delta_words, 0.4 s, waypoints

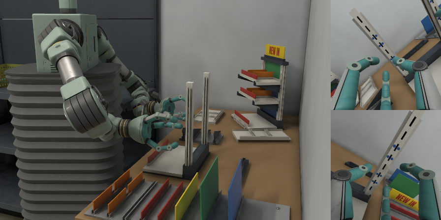R 31 337 1027, 96 -5 -27, -27 -1 -96, 73, tips 0 -44 146, 38 22 147, -39 22 146. L 90 340 1270, 82 -7 -58, -56 17 -81, 35, tips 0 26 147, 22 -13 147, -22 -13 147. Base. Camera 1260, 0 25 97, 100 0 0

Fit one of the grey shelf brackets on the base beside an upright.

R left 19 down 2 away 6 tipaway 0 close 1t500500500i500500500m500499500 L left 1 down 7 away 21 tipaway 10 cw 14 tipright 11 open 1t500500500i500500500m500500500 B500500500
